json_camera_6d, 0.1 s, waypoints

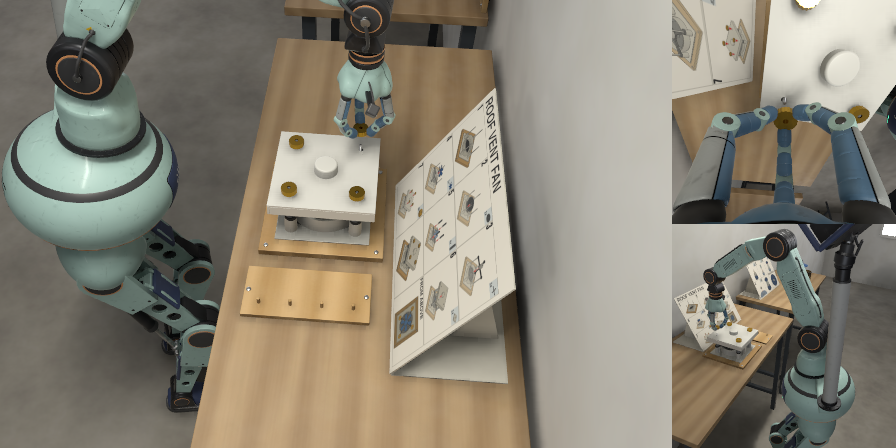R 47 -177 1324, -2 64 76, -92 -32 24, 21, tips 0 -17 146, 17 10 146, -16 10 146. Base. Camera 1071, 1 -64 -77
{"arm": {"position": [0.047, -0.177, 1.324], "rotation": [-0.401, 0.696, -0.596, -0.916, -0.318, 0.245], "gripper": 0.021, "thumb": [0.000, -0.017, 0.146], "index": [0.017, 0.010, 0.146], "middle": [-0.016, 0.010, 0.146]}, "base": [0.000, 0.000, 0.000]}

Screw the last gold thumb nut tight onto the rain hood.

{"arm": {"position": [0.048, -0.169, 1.332], "rotation": [-0.404, 0.698, -0.592, -0.915, -0.320, 0.247], "gripper": 0.007, "thumb": [0.000, -0.008, 0.142], "index": [0.004, 0.002, 0.139], "middle": [-0.003, 0.004, 0.140]}, "base": [0.000, 0.000, 0.000]}
